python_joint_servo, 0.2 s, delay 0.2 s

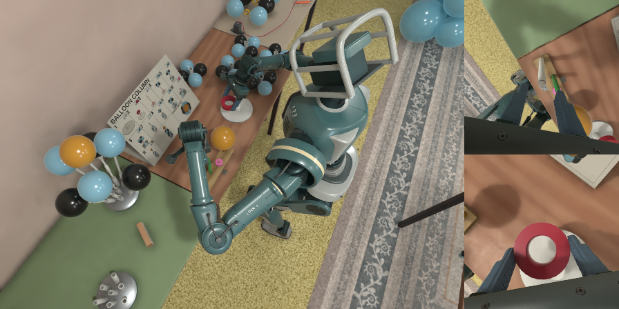R joints 45 33 -48 120 -124 93 11, 430 -76 101, 25 33 -91, 80 -60 0, 74. L joints 77 70 -51 122 -78 115 103, 348 312 253, 0 -1 -100, 76 -64 1, 39. Torso joints 318. Base. Camera 54 639 1144, 21 -41 -89, -89 -46 0
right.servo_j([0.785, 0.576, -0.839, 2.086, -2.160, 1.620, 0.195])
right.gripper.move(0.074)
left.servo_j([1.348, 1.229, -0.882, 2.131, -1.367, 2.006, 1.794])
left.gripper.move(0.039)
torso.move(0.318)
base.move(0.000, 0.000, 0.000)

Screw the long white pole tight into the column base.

right.servo_j([0.662, 0.730, -0.779, 2.187, -2.157, 1.555, 0.188])
right.gripper.move(0.068)
left.servo_j([1.347, 1.229, -0.882, 2.132, -1.368, 2.006, 1.794])
